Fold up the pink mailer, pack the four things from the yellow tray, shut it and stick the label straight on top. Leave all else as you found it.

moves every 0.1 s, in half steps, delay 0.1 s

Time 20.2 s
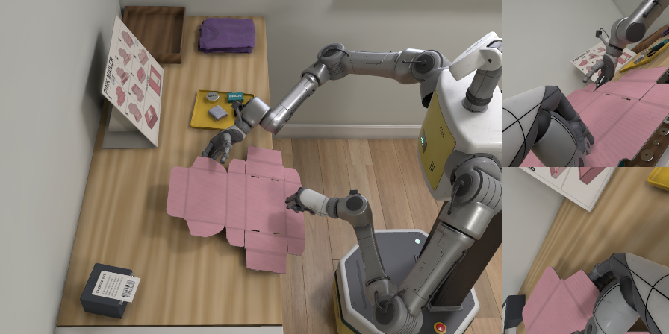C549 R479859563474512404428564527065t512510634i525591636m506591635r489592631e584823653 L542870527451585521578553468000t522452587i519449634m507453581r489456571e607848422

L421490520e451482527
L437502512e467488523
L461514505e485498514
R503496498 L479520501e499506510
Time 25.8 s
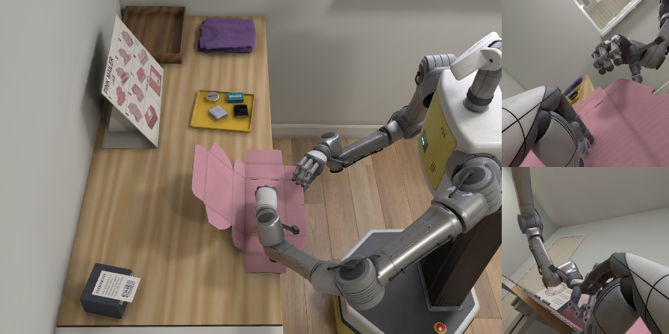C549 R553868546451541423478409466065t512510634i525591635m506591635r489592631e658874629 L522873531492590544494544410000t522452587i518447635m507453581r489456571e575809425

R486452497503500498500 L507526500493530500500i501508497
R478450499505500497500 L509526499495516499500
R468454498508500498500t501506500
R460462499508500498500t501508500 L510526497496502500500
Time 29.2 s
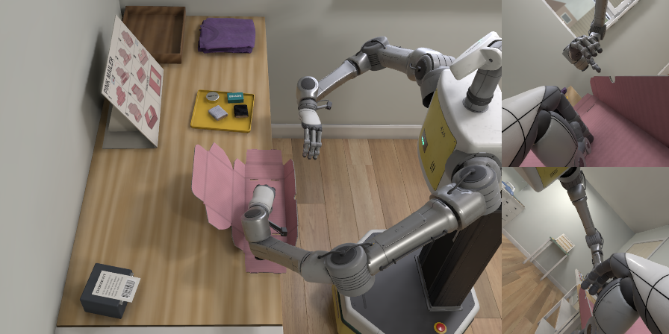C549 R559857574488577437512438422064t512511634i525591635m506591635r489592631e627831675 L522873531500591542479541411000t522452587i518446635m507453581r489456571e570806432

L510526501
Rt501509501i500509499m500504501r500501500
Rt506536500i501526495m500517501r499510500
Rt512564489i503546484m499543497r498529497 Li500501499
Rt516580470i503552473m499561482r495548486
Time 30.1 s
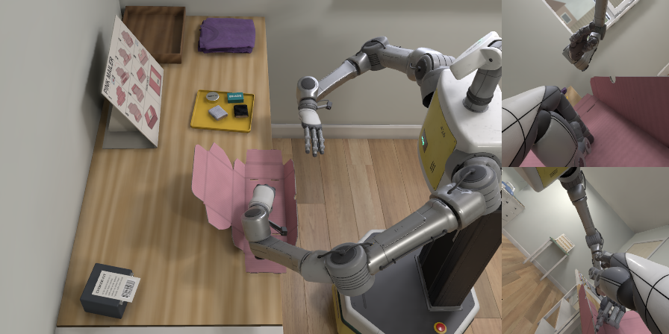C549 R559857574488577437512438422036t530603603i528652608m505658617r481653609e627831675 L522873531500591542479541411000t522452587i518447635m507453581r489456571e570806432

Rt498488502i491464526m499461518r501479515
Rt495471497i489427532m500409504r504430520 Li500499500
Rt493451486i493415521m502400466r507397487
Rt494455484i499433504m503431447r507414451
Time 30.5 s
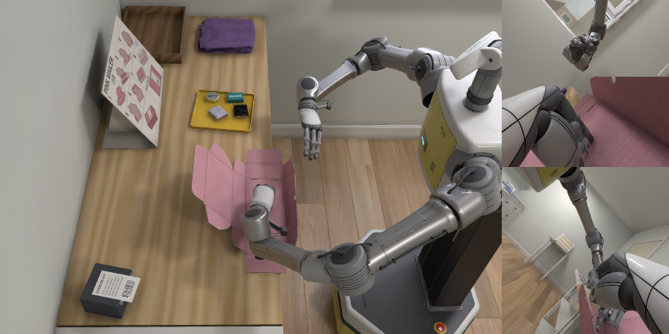C549 R559857574488577437512438422000t527585604i518605636m504592633r483608629e627831675 L522873531500591542479541411000t522452587i518447635m507453581r489456571e570806432

Ri502465497 Li500499500
Rt499492494i501488497
Rt500496498i500494498m500499495r500498492 Li500498500
R499502498r500501495 Li500498500
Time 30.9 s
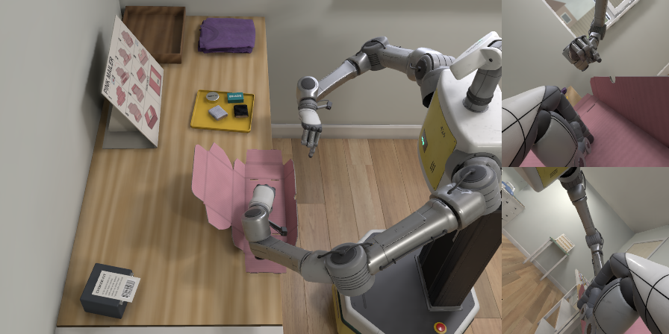C549 R559857574488577437512438422000t523550588i518556635m507547582r489543576e627831675 L522873531500591542479541411000t522452587i518446635m507453581r489456571e570806432

R485516495i500496499m500500498r500501496
R470532493i501497499 Li500498500
R462538491i500498500 Li500498500
R459536490i500499500
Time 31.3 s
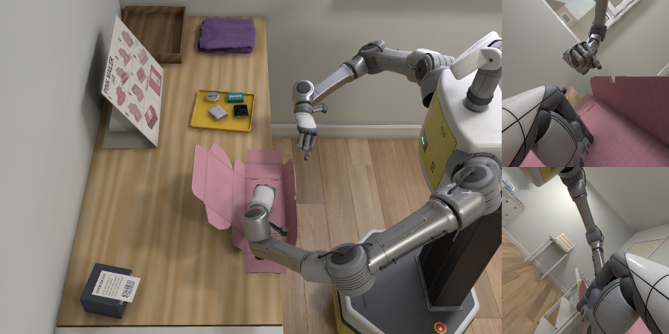C549 R555862573488577437512438423000t522548587i519551634m507547580r489544572e624833673 L522873531500591542479541411000t522452587i518446635m507453581r489456571e570806432

R456524494i500501501
R453510496
R449494496 Li500497500
R448482492
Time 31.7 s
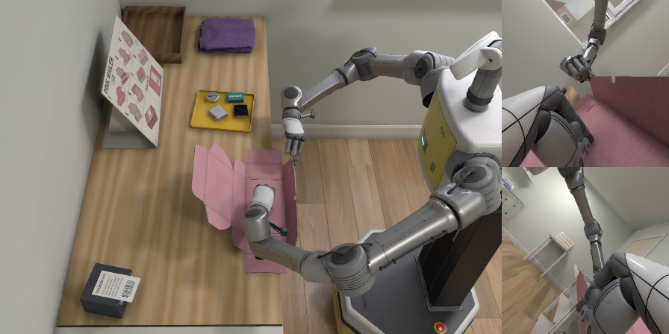C549 R545866572489576437512438423000t522547587i519550634m507547580r489544572e617837667 L522873531500591542479541411000t522452587i518446635m507453581r489456571e570806432

R454478481
R461478470i499502501
R472480458
R486484450i499504501
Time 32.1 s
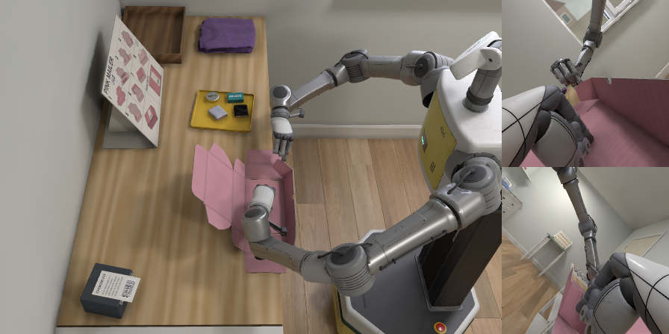C549 R535862567489577437512438423000t522547587i519550634m507547580r489544572e607836663 L522873531500591542479541411000t522452587i518446635m507453581r489456571e570806432

R503490447
R514496447i499502501
R526506451
R534514456i499502501 Li500497500
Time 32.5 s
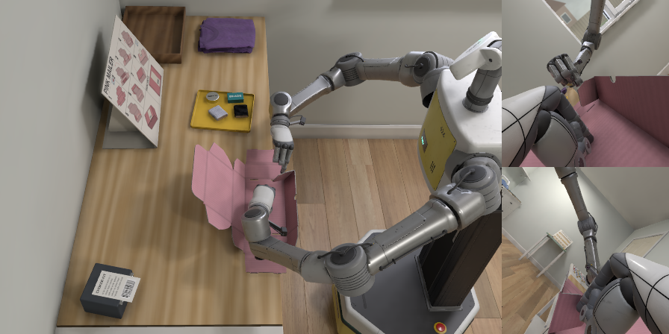C549 R536861555488577437512438422000t522547587i519551634m507547580r489544572e602836659 L522873531500591542479541411000t522452587i518446635m507453581r489456571e570806432

R539522464
R540526473i499503501
R526518484
R508504498
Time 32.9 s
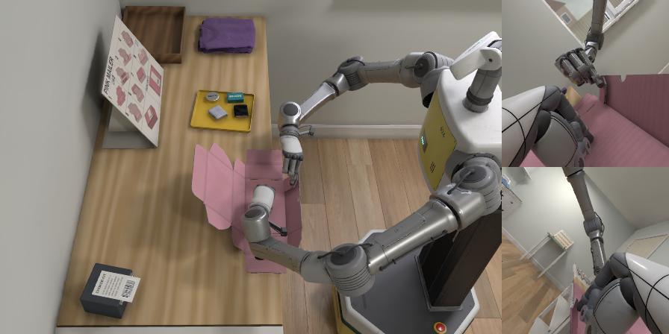C549 R544865549488577437512438422000t522547587i518552635m507547580r489544572e605840658 L522873531500591542479541411000t522452587i518445635m507453581r489456571e570806432

R487472517499508494500e499490510
R469440538499516487500e495466526 Li500497500
R453434550501526478500i500499500e495454534
R442450554501536474500i500498499e496452533
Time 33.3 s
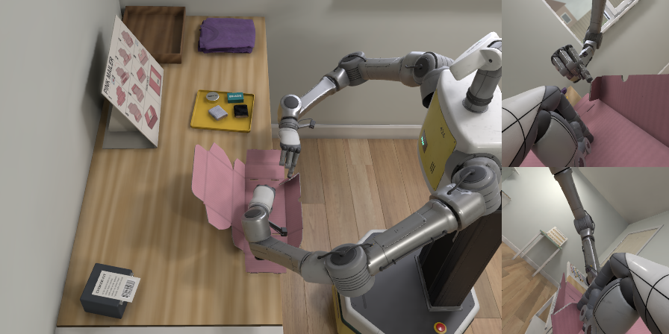C549 R540857554488577438501437422000t522547587i518554635m507547580r489544572e605837661 L522873531500591542479541411000t522452587i518445635m507453581r489456571e570806432

R437476557499542472500e502460529
R436498560501544474500
R439514561501544474500i500499500
R439518561501544474500i500498500
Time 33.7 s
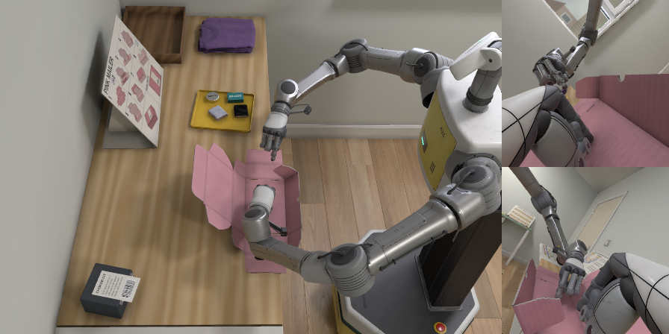C549 R526854567486580442464442427000t522547587i519552634m507547580r489544572e606828667 L522873531500591542479541411000t522452587i518445635m507453581r489456571e570806432

R439518561502544476500i500499500
R438518559502544476500
R433524552502544476500i500501500
R427530542502546476500
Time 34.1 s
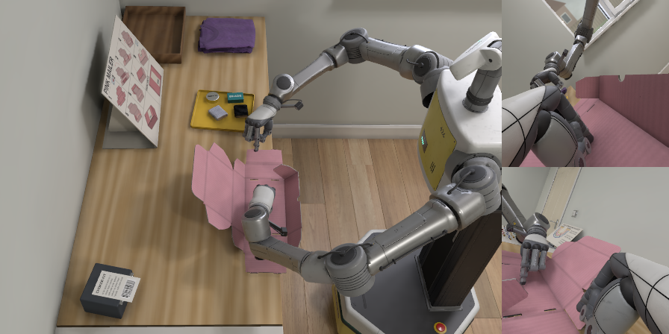C549 R512858580485583447432452444000t522547587i519551634m507547580r489544572e605820671 L522873531500591542479541411000t522452587i518445635m507453581r489456571e570806432

R419540524502546476500
R415546507503542477500i500502501
R434538484504534484500i500502501
R460522466503526489500
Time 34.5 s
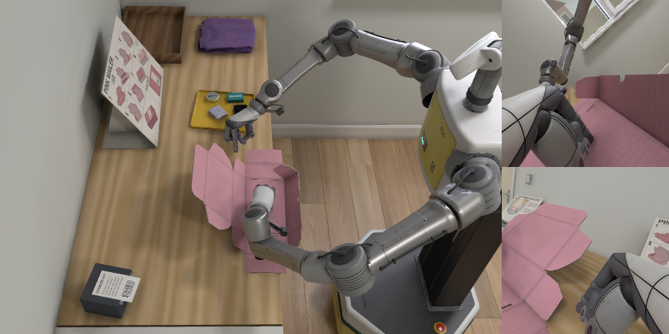C549 R495867584484586452411467469000t522547587i519550634m507547580r489544572e593809668 L522873531500591542479541411000t522452587i518445635m507453581r489456571e570806432

R492508453501514495500
R517500447503506498500e460456473
R533496461
R542496477
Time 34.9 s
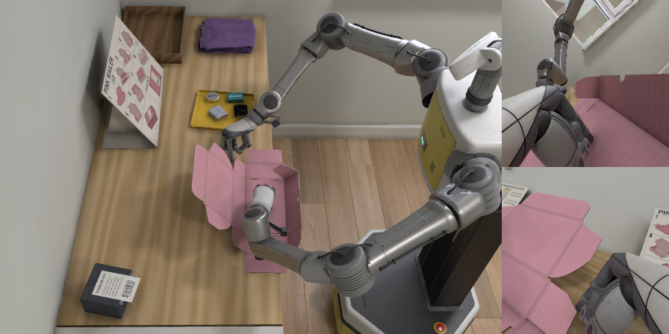C549 R495868574483587454407470477000t522547587i519551634m507547580r489544572e581797661 L522873531500591542479541411000t522452587i518445635m507453581r489456571e570806432

R546486486
R548476487i499500500
R545472477
R537472468
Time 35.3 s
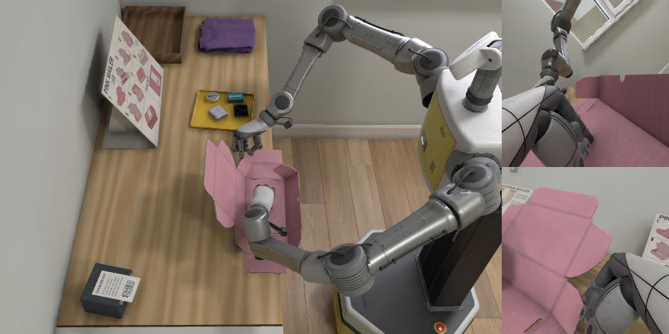C549 R504864571483587455407470478000t522547587i518552635m507547580r489544572e581790663 L522873531500591542479541411000t522452587i518446635m507453581r489456571e570806432

R523478458 Li500496501
R509482450
R497490445i500499500e461488458
R486498446e461498456
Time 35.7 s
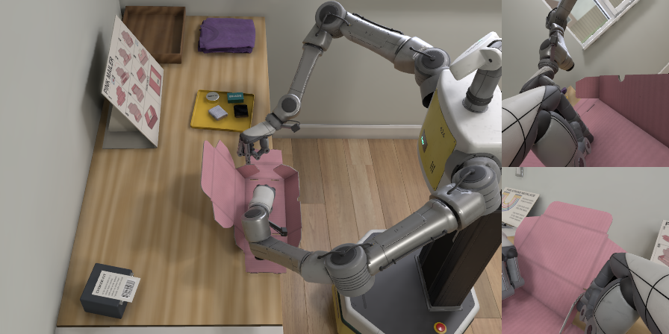C549 R508860562483588455407470477000t522547587i518552635m507547580r489544572e578784660 L522873531500591542479541411000t522452587i518445635m507453581r489456571e570806432

R476510449e462514453
R471520457e465520454 Li500497500
R468528466i499500500
R468532475i499500500 L510522501
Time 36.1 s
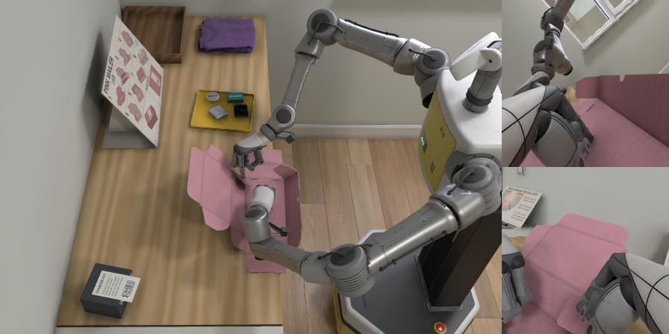C549 R503863551483588455407471477000t522547587i519551634m507547580r489544572e570785650 L522873531500591542479541411000t522452587i518445635m507453581r489456571e570806432

R480524486i500501500 L511496487499500498500
R497508495501498502500 L514466466502500499500i500498500
R523490491506486506500i499503501 L517454436510496501500
R548480483511472510500i499503501 L522464414515494502500i499500500
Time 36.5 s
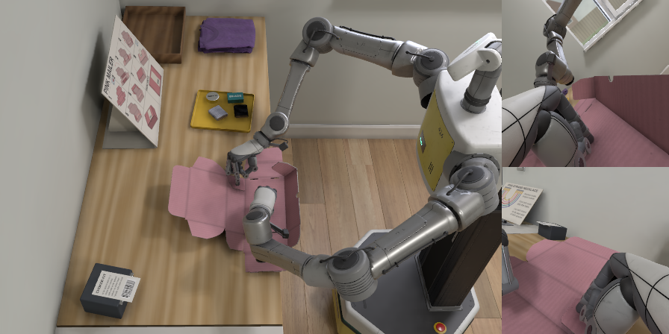C549 R499867549484588455408470475000t522547587i519549634m507547580r489544572e567790646 L523868526500590544480543412000t522452587i518446635m507453581r489456571e572804428

R558484476514464512500 L525478403517494501500i500499500
R562494471514460512500i499502501 L524482401518494499500i500501500
R562504471513456511500i500501500e498500497 L528488403516494500500
R562510471513456511500i500499500e496506493 L534490406515494502500
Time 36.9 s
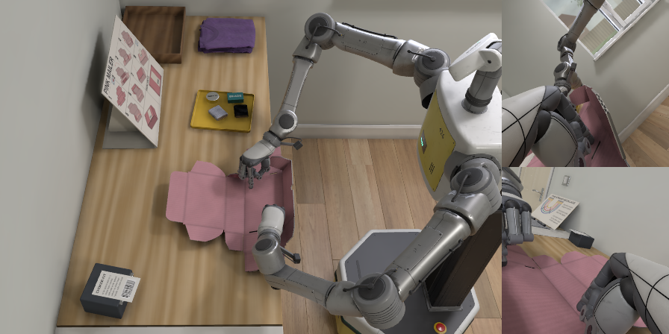C549 R512865543487591460421466448000t522547587i518553635m507547580r489544572e568787648 L528863505496584554484553417000t522452587i519448634m507453581r489456571e585804411

R551518476513458511500e500524496 L541494410514494503500
R538528482511462507500e502544496 L546498411511494503500
R520530490508474505500e505552497 L556504426509494504500
R508532498504486502500 L569512448508496502500
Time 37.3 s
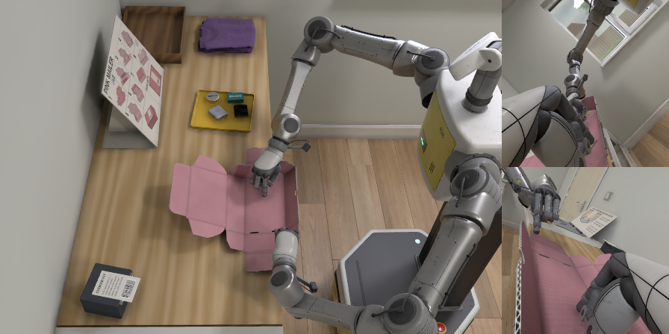C549 R522870539491594466443468425000t522547587i519551634m507547580r489544572e568790647 L537861486491578561486560421000t522452587i519448635m507453581r489456571e601804398

R503528501 L581518483505498501500
R503526501500498500500 L584526512
R504528502 L554520519
L517508508
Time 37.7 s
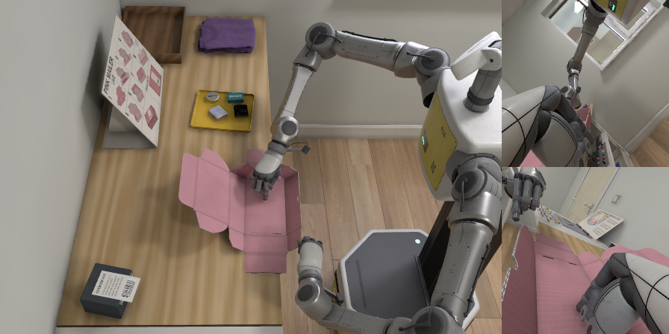C549 R522872539491594466447467422000t522547587i519551634m507547580r489544572e569797647 L554866483489576564487562423000t522452587i519448635m507453581r489456571e615805390

hold
hold
Ri500501500
hold
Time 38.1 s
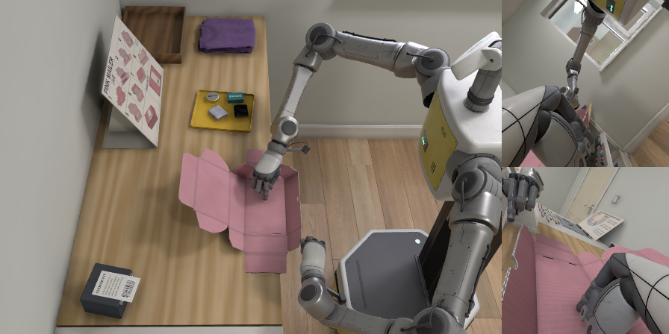C549 R522872538491594466447467422000t522547587i519551634m507547580r489544572e570797647 L554866484489576564487562423000t522452587i519448635m507453581r489456571e616805390

hold
L499500503
Ri500499500
hold
Ri500500501 L498498501
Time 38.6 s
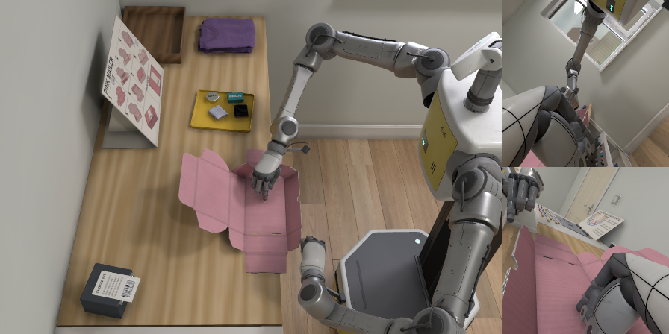C549 R522872538491594466447467422000t522547587i519551634m507547580r489544572e570798647 L554866484489576564487562423000t522452587i519448635m507453581r489456571e616805390

Ri500502500
L494504509
Ri499503501 L483514527
Ri500501500 L472514536
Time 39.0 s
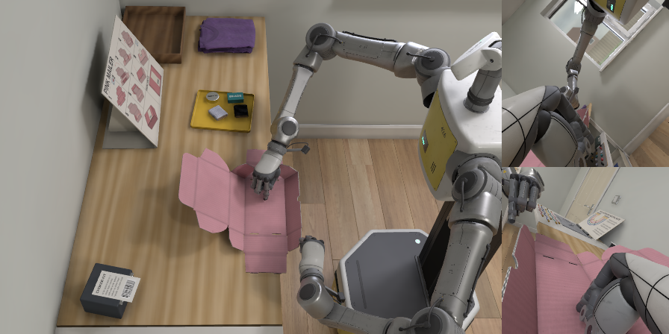C549 R522872539491594466447467422000t522547587i519550634m507547580r489544572e570798647 L553867485489576564487563423000t522452587i519448635m507453581r489456571e615806390

Ri500502501 L464502529
Ri499504501 L459488518
Ri499502501 L456476513
Ri499504501 L457472514
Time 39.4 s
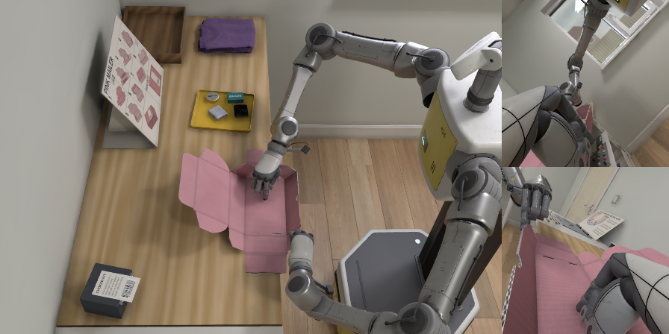C549 R522872539491594466447467422000t522547587i519550634m507547580r489544572e570797647 L545866491490576564487563423000t522452587i519448634m507453581r489456571e608809395

L460472522
L469474533
Ri499504501 L480476545
Ri499506502 L491484550500498500500
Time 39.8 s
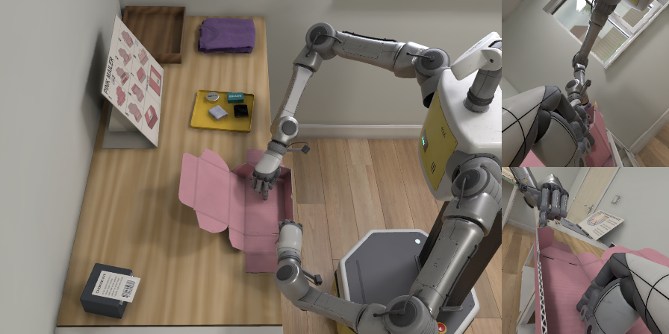C549 R522872538491594466447467422000t522547587i519552634m507547580r489544572e570797647 L538861496490576564487562423000t522452587i519451634m507453581r489456571e602808398

L502492553
Ri499506502 L513504553
Ri499504501 L520514549i499495502
L526522543
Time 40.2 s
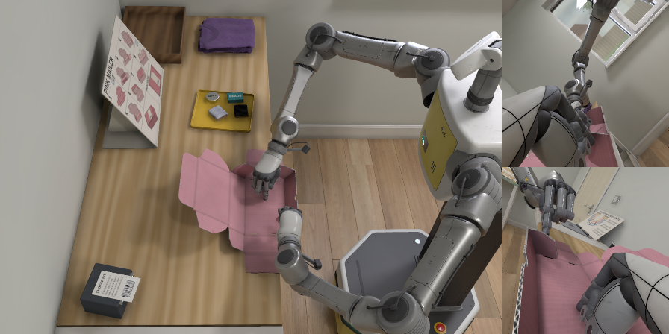C549 R522872539491594466447467422000t522547587i518552635m507547580r489544572e570797647 L539860507489576564487562423000t522452587i519450634m507453581r489456571e598809402

Ri499504501 L530528533i499496501
Ri499506502 L526524524
L514514512
Ri499505501 L497490495499496498500
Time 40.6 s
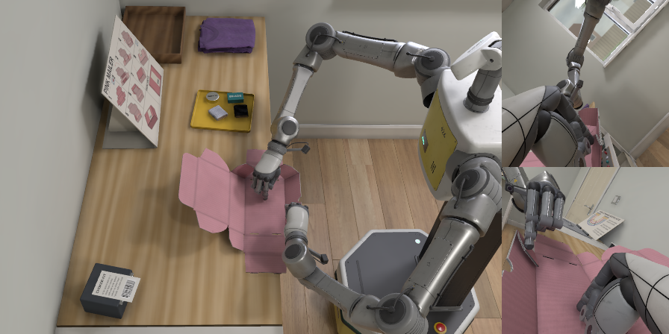C549 R522872539491594466447467422000t522547587i519552634m507547580r489544572e570797647 L545865514489576564487563423000t522452587i519449634m507453581r489456571e598815403

Ri500502500 L478454471499488491500i499496501
Ri500499499 L461436456500480484500i499496501
Ri500497499 L447442448500470477500i500497501
Ri501496499 L437462447499462472500i500499501
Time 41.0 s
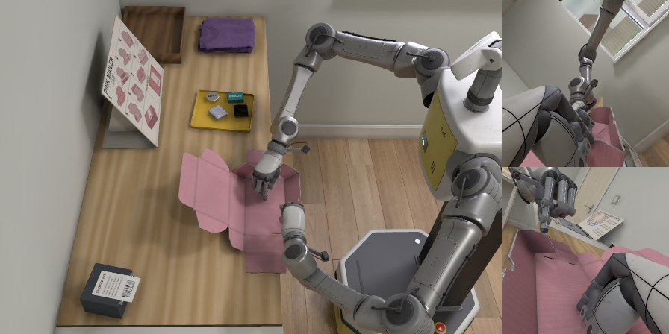C549 R522872538491594466447467422000t522547587i519552634m507547580r489544572e570798647 L539855507489578562501562422000t522452587i519449634m507453581r489456571e600809400

Ri501495499 L438488444499458472500
Ri500499500 L437506442501456474500i500501500
Ri500497499 L437516442499456475500
Ri501494498 L439518441499458475500
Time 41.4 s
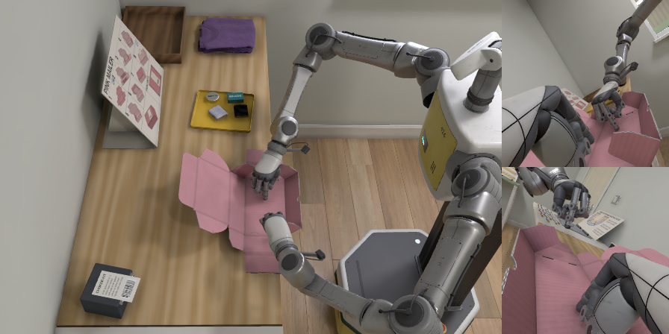C549 R522872538491594466447467422000t522547587i519551634m507547580r489544572e570797647 L525853494487580558538558428000t522452587i519448635m507453581r489456571e603803396

Ri501494498 L439518441499456475500
Ri501493497 L435522444499456475500
Ri501493496 L431526453499456475500
Ri501492496 L425532466497456476500
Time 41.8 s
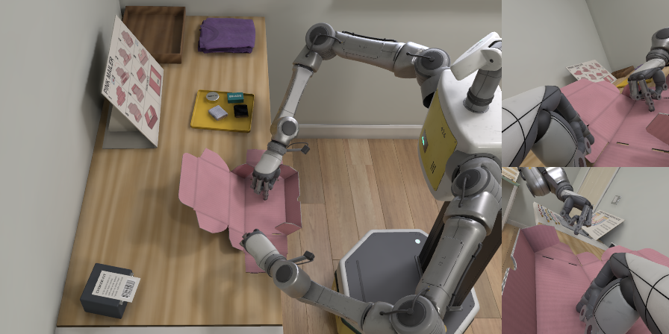C549 R522872538491594466447467422000t522547587i519550634m507547580r489544572e570797647 L511858482485583553569548445000t522452587i519448634m507453581r489456571e604801395

Ri502490496 L417542483497456476500
R505528504i502491497 L419546502497460480500
Ri502490496 L434542522497466483500
Ri501492496 L460532538497474488500
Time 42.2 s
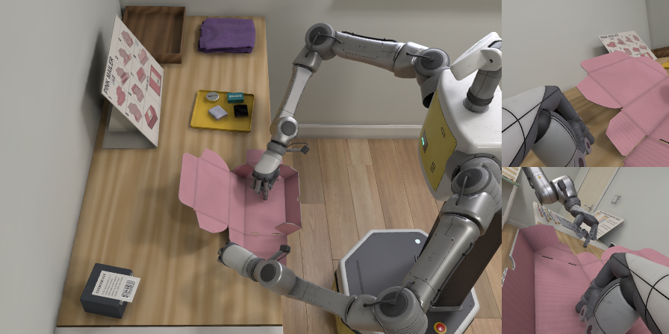C549 R521872538491594466447467422000t522547587i520548633m507547580r489544572e569797647 L494866479484586548589534469000t522452587i519448634m507453581r489456571e595803401

Ri500491496 L492520552
Ri500494497 L518508552
Ri501495497 L534500540
Ri501495497 L539488525
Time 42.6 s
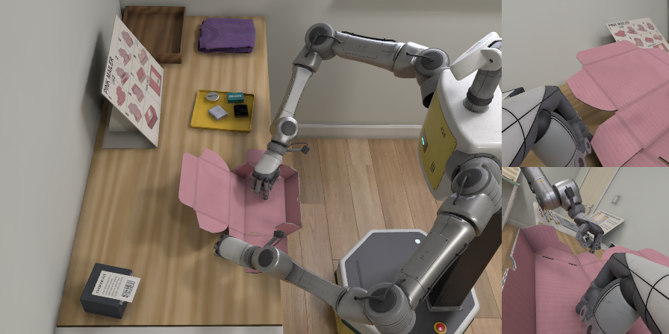C549 R522872538491594466447467422000t522547587i519547633m507547580r489544572e569797647 L494870488484587546592530476000t522452587i519448634m507453581r489456571e591809407

Ri501495498 L542476514
Ri501495498 L540468515
Ri501494498 L534464521i500502499
Ri501494497 L525466534
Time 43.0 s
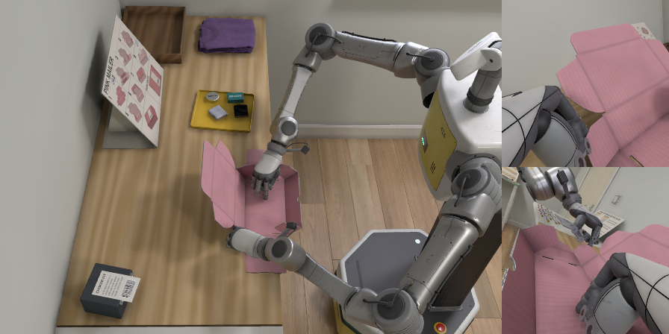C549 R522872538491594466447467422000t522547587i519548633m507547580r489544572e569797647 L502864492483587546592530476000t522452587i519448635m507453581r489456571e595809403

L515474544i500503499
L506484552
Ri501492496 L497492556
L489504556i500499500
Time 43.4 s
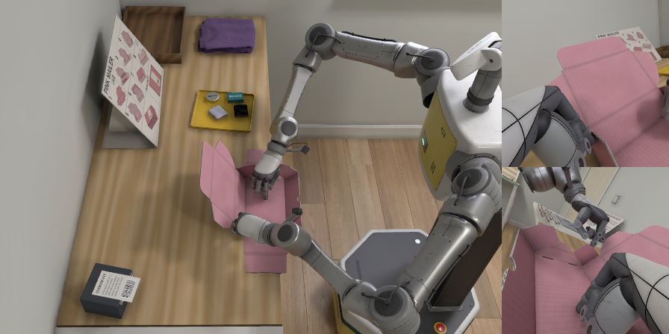C549 R522872538491594466447467422000t522547587i519548633m507547580r489544572e569797647 L505859501484587546592530476000t522452587i519451634m507453581r489456571e593808405

Ri502491496 L485516552
L478526544
L475534536i500499500
Ri499494497 L480530524i500499501
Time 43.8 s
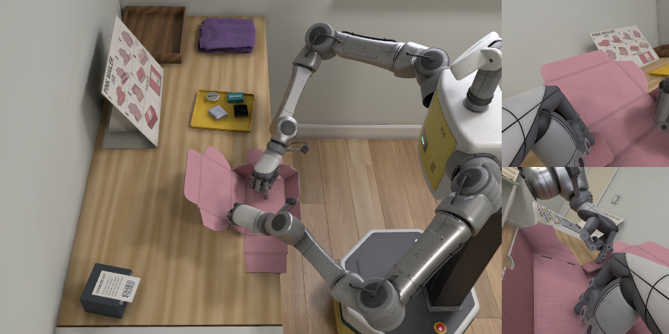C549 R521872539491594466447467422000t522547587i522545632m507547580r489544572e569797647 L501864512484587546592530476000t522452587i519450633m507453581r489456571e587813412

L490514511i499498501
L505488492503500501500e500490493
Ri501493497 L517454471507500500500
L534436456513504499500
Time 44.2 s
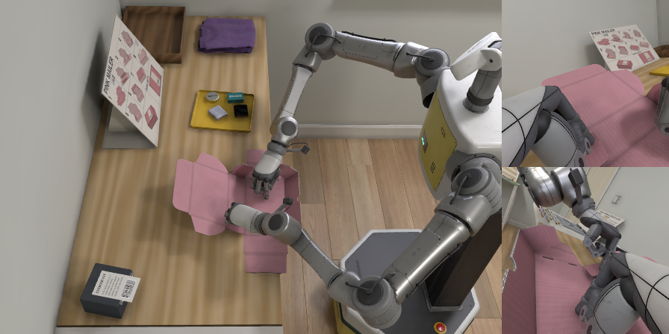C549 R522872538491594466447467422000t522547587i520545632m507547580r489544572e569797647 L500864512484587547592530476000t522452587i519449634m507453581r489456571e585815415

Ri501495498 L554438451521506496500
Ri500495497 L564454444528508492500i500499500
Ri499496498 L556472438533508485500
Ri499498499 L537492433536508478500
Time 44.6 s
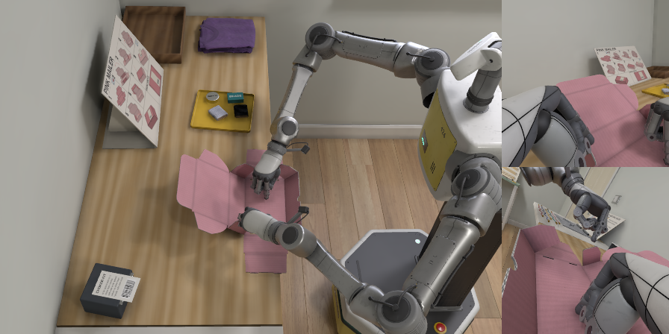C549 R522872538491594466447467422000t522547587i520546632m507547580r489544572e569797647 L512851501489578562592531477000t522452587i519449634m507453581r489456571e597809402

Ri499500499 L514510435539506472500i500502500
L502522438539506467500i500503499
Ri499499499 L498526438537506465500i500502500
Ri499497499 L498526436536506466500i500499501e476466507
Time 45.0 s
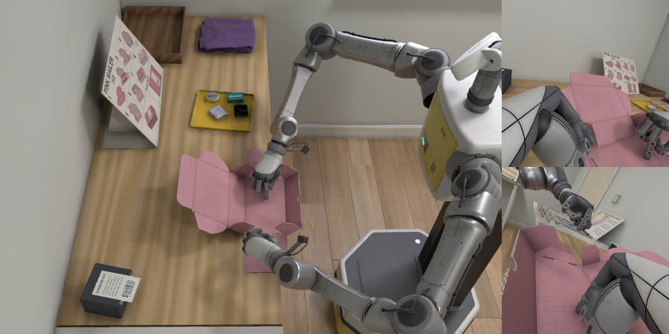C549 R522872538491594466447467422000t522547587i520547632m507547580r489544572e569797647 L516853488507558581597516480000t522452587i519450634m507453581r489456571e604801395

Ri499498500 L498526436536504466500
Ri500497499 L500522451528504473500
L500510477515502486500
Ri499499499
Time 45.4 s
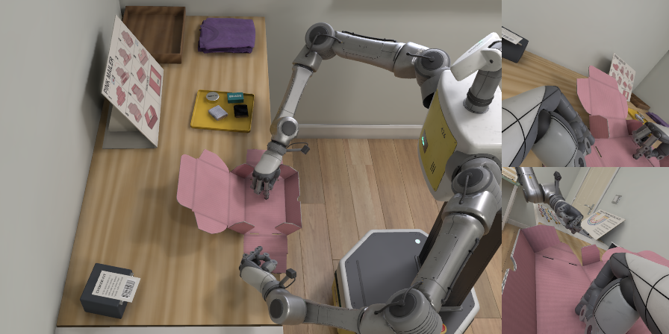C549 R522872538491594466447467422000t522547587i520545632m507547580r489544572e569797647 L516857476519534592598500479000t522452587i519450634m507453581r489456571e600796397

Ri498501500
hold
Ri498501500
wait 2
L500502504
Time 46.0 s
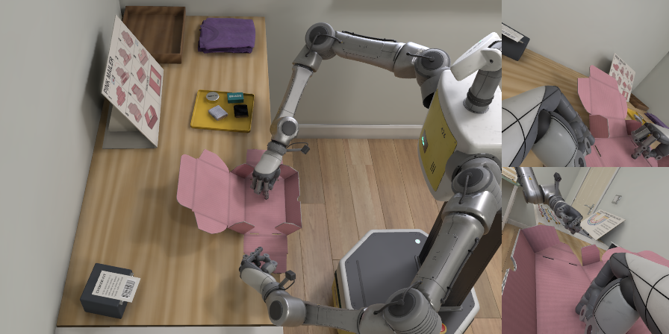C549 R522872538491594466447467422000t522547587i520546632m507547580r489544572e569797647 L516857476520534592598500479000t522452587i519450634m507453581r489456571e599797397

Ri499499500
Ri499499499 L501500502
Ri499499499
Ri499499499
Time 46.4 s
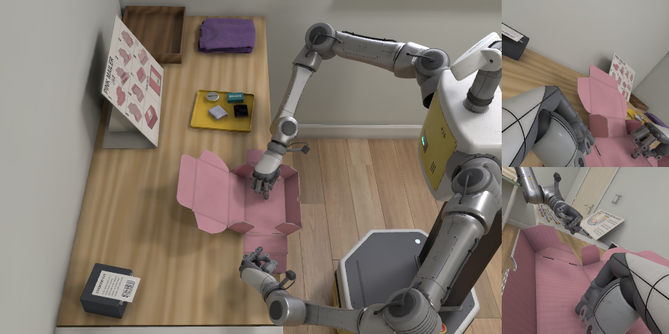C549 R522872538491594466447467422000t522547587i520546632m507547580r489544572e569797647 L516857476520534592598500479000t522452587i519450634m507453581r489456571e599797397

Lt499500508i498489503m499499503r500500501
Ri499499500 Lt496510530i497457504m498490520r499501511
Ri499498499 Lt490536544i500430493m498457539r497479539
Ri500497499 Lt486568532i503424478m500422533r496432547
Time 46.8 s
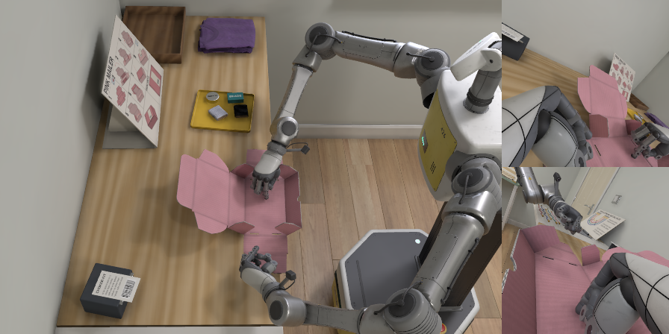C549 R522872538491594466447467422000t522547587i520546632m507547580r489544572e569797647 L516857476520534592598500479001t520455605i516427639m505449593r489458578e600797397

Ri500496498 Lt487576502i505448476m501422514r498406526
Li504474483m501449496r500425502
Ri500496498 Lt497526484i504492493m501480494r504464489
Li504496495m500488494r503486492
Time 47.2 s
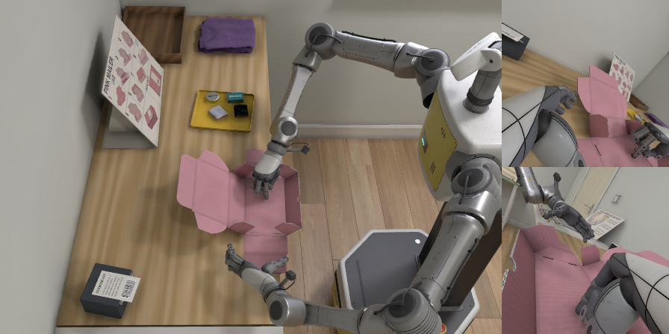C549 R522872538491594466447467422000t522547587i520546632m507547580r489544572e569797647 L516857476520534592598500479104t507528625i522361616m506367617r486366615e600797397

Ri500495498 Lm500492496r501495497
Ri501495498 Lt500502498i501498498r499504506
Lr498509507
Lr499514507
